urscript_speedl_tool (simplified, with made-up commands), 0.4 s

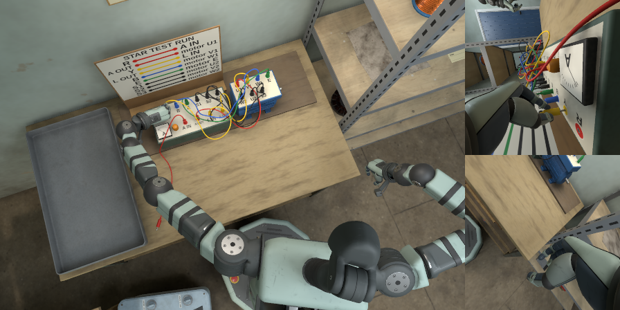R 498 1296 232, 13 94 -30, -40 33 86, 17, tips 13 18 104, 13 60 105, 5 36 63, -8 34 56. L -258 1320 509, 10 68 73, -98 19 -5, 1, tips 9 -28 105, 14 -45 106, 5 -38 53, -8 -36 47. Base. Camera 2268, 0 97 24, 100 0 0

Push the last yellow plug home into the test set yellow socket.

right: speedl(in_tool([0.000, 0.000, 0.000, 0.00, 0.00, 0.00]), a=5)
right: rq_move(200)
right: set_thumb([0.000, 0.000, 0.000])
right: set_index([0.000, 0.000, 0.000])
right: set_middle([0.000, 0.000, 0.000])
right: set_ring([0.000, 0.000, 0.000])
left: speedl(in_tool([0.005, 0.004, -0.002, 0.07, -0.04, -0.08]), a=5)
left: rq_move(255)
left: set_thumb([0.000, 0.000, 0.000])
left: set_index([-0.001, 0.001, 0.000])
left: set_middle([0.000, 0.000, 0.000])
left: set_ring([0.000, 0.000, 0.000])
set_base([0.000, 0.000, 0.000])
